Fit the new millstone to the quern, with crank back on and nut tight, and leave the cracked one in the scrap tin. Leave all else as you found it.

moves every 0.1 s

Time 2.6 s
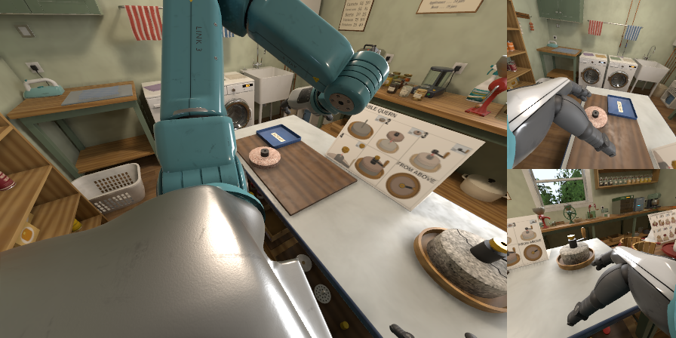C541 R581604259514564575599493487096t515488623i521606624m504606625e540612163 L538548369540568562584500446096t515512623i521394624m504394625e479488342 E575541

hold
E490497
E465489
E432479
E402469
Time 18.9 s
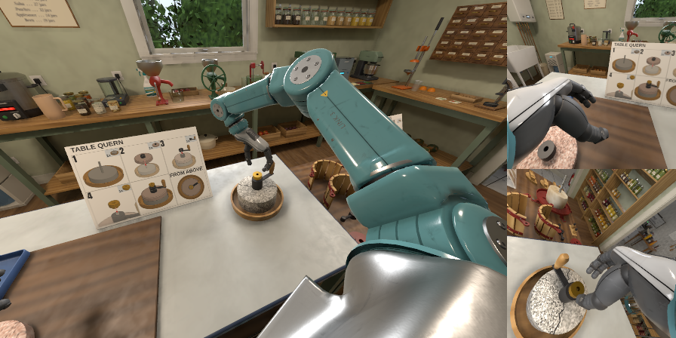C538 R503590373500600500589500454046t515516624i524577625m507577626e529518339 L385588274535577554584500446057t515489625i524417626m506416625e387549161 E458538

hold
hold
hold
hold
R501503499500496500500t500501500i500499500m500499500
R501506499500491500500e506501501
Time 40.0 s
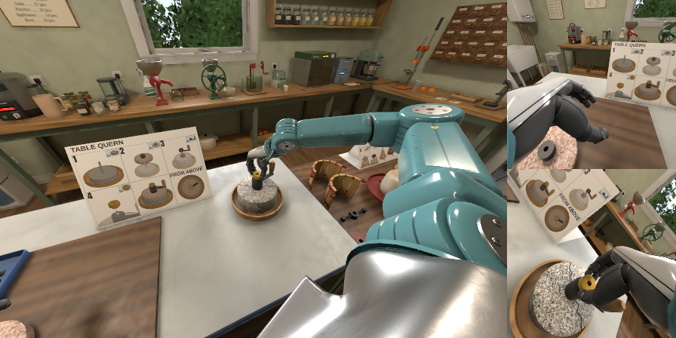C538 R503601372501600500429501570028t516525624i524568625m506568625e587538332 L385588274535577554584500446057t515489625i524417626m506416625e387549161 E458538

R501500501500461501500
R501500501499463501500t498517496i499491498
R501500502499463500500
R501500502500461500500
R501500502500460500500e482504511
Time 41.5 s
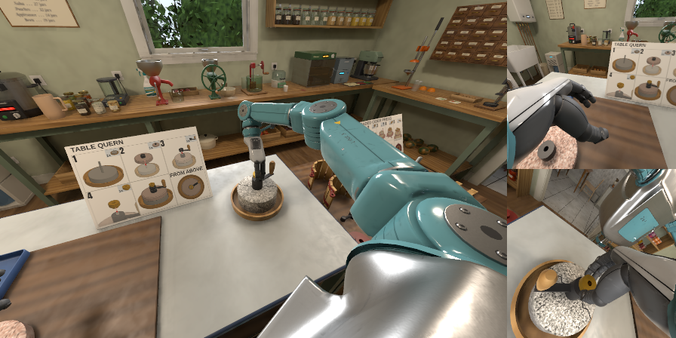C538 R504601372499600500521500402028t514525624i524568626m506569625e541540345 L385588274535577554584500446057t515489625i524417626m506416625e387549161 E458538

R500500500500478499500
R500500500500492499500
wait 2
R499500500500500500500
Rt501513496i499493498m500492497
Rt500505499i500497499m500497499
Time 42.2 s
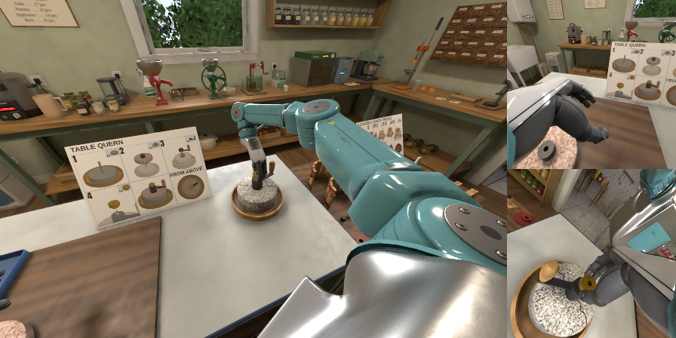C538 R503601372500600500534500406028t514525624i524568625m506569625e537540344 L385588274535577554584500446057t515489625i524417626m506416625e387549161 E458538

R500500500500502500500t500499500i500501500m500501500
R500500501500511500500t500499500i500501500e505497499
R500500501500522500500t500499500i500502500m500502500
R500500500500535500500t500498500i500502500m500502500
R500500500500547500500t500495500i499505500m500504500
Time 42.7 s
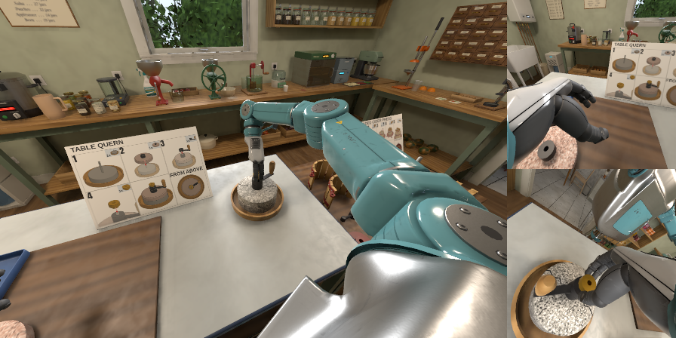C538 R503601372500600500495500400034t514522625i524571626m506572626e542540345 L385588274535577554584500446057t515489625i524417626m506416625e387549161 E458538

R500500500500553501500t500495500i499506500m500504500e549497498
R501500500500554501500i500504500
R501500499500554501500t501499500i500501500
R500499500500554501500
R500499500500554501500e550496483
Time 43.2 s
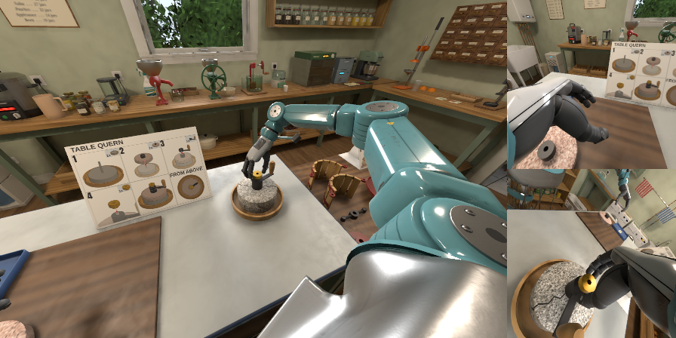C538 R503601373501600500414501450042t515518624i524575626m506576626e569539341 L385588274535577554584500446057t515489625i524417626m506416625e387549161 E458538

R500500500500553501500
R500500499500549501500
R500500499500544501500
R500500499500540501500
R500500499500539501500
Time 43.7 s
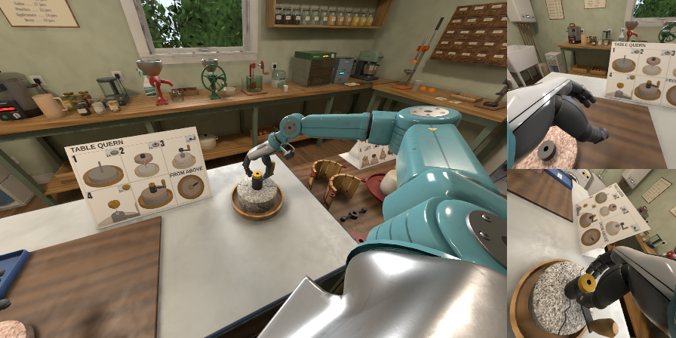C538 R504601372501600500405501530042t515518624i524575626m506576626e587539333 L385588274535577554584500446057t515489625i524417626m506416625e387549161 E458538

R499499499500539501500
R499500500500539500500
R499500501500541500500
R499499501501544500500
R500499501501548500500
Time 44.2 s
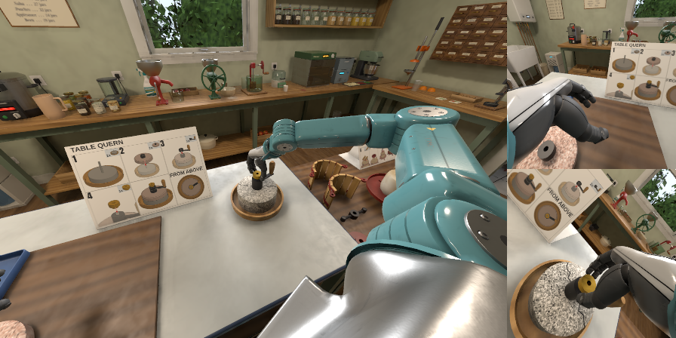C538 R503601372500600500451501587042t515518624i524575626m506576626e586539333 L385588274535577554584500446057t515489625i524417626m506416625e387549161 E458538

R500500500501552500500
R499500500500554500500
R499500500500554500500
R500500500500554499500
R500501500500554499500e449498514
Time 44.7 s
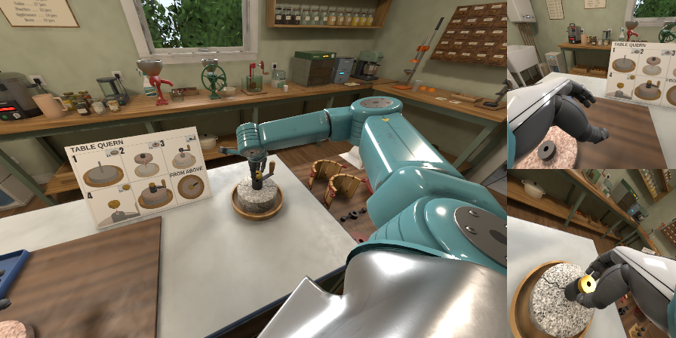C538 R503600372499600500536500593042t515518624i524575626m506576626e566537342 L385588274535577554584500446057t515489625i524417626m506416625e387549161 E458538

R500501500500555499500
R500500500499555499500e456498506
R500500499499554499500e458488502
R500500499500553499500e460486500
R499499500500546500500e469491499
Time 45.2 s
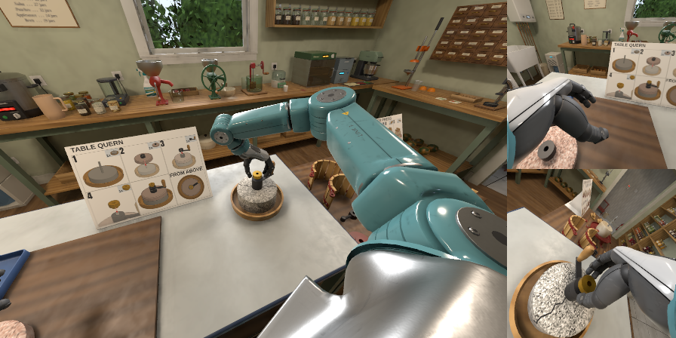C538 R503601372500600500599500512042t515518624i524575626m506576626e543533345 L385588274535577554584500446057t515489625i524417626m506416625e387549161 E458538

R499499500500537500500e480495498
R500499500500522500500
hold
hold
hold
Rt500503500i500497500m500497500
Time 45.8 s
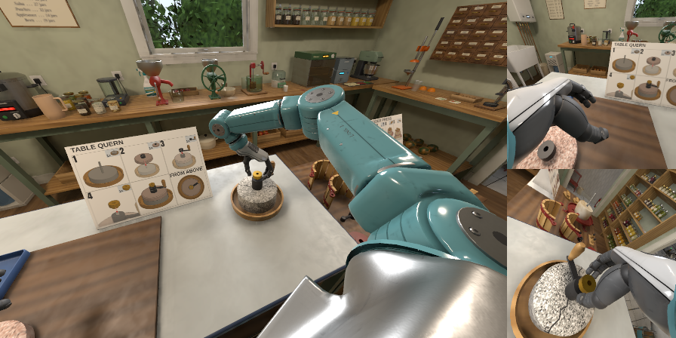C538 R503601372500600500599500486042t515519624i524575626m506576626e538533344 L385588274535577554584500446057t515489625i524417626m506416625e387549161 E458538

Rt500506500i500494500m500494500
Ri500494500
Rt500505500i500494500m500494500
Rt500501500i500494500m500494500
Rt500503499i500498499m500498499
Rt501510498i499496499m500496498
Rt501517496i499493498m500494497
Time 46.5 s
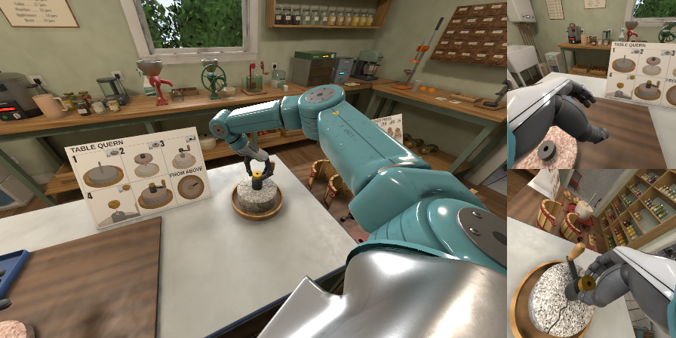C538 R503601372500600500599500486030t515524624i524568626m506569626e538533344 L385588274535577554584500446057t515489625i524417626m506416625e387549161 E458538

R499500500500499500500t501517496i499492498m500492497
R500500500500490500500t501517496i499490498m499491497
R500500500500479500500
R500500500500465500500e515491500
R500500500500453500500m500491497
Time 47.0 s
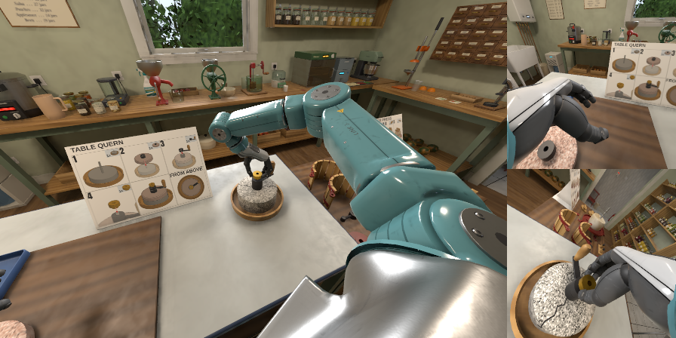C538 R503601372500600500599500515028t516525624i524568626m506569625e541531344 L385588274535577554584500446057t515489625i524417626m506416625e387549161 E458538

R500500500500447500500e530490499
R500500500500447500500
R500500500500447500500
R500500500500446500500
R500500500499446500500e554514490
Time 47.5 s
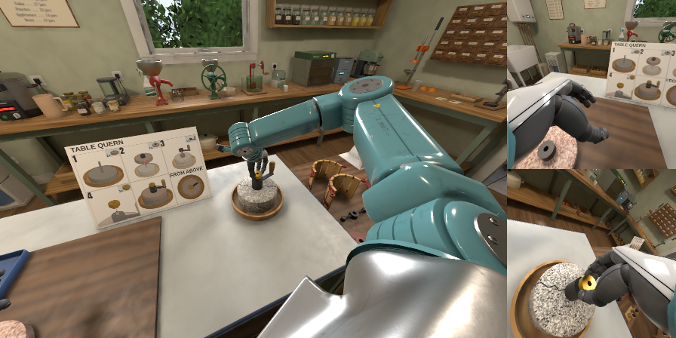C538 R503601372500600500542500591028t515525624i524567626m506568625e561529342 L385588274535577554584500446057t515489625i524417626m506416625e387549161 E458538

R500500500499446500500
R501500501500446500500
R501500501500447500500
R500500501500450501500
R500500501500454501500
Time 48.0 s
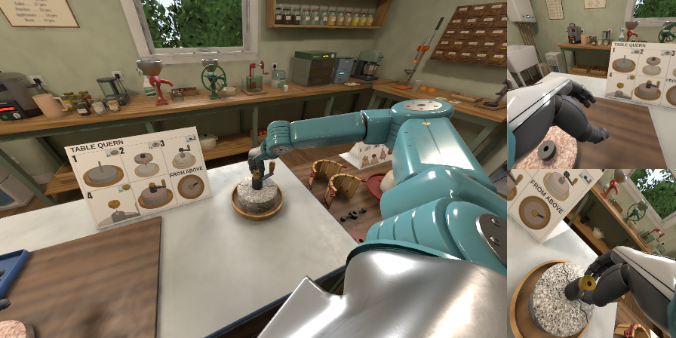C538 R503600372501600500456501590028t516525624i524567626m506568625e585537334 L385588274535577554584500446057t515489625i524417626m506416625e387549161 E458538

R501500501500458500500
R501501501500461500500
R500501501499462500500
R500500501499462500500
R500500501499461500500
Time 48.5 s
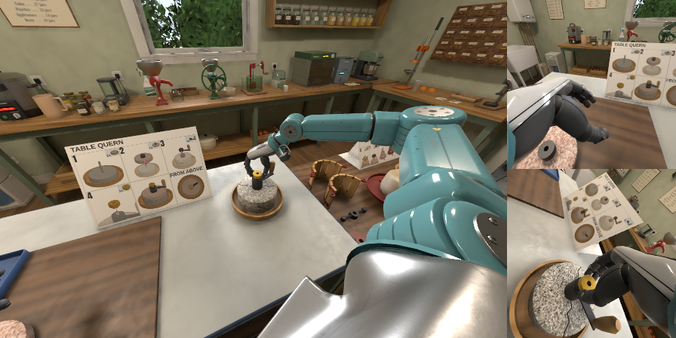C538 R503600372500600500404500529028t516525625i524567626m506568625e588538332 L385588274535577554584500446057t515489625i524417626m506416625e387549161 E458538

R500500501499460500500
R500500501499456500500t499518495m500493497
R500500501500450500500
R499500501500446500500
R499500501499445500500
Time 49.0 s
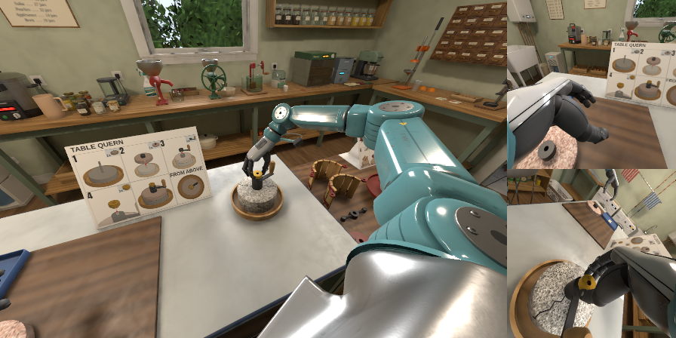C538 R503600372500600501415501448028t517525624i524568626m507569625e572538340 L385588274535577554584500446057t515489625i524417626m506416625e387549161 E458538

R499500500499445499500
R499500500499445499500
R499500500500446499500e442499508
R498500500500446499500
R498500500500452498500
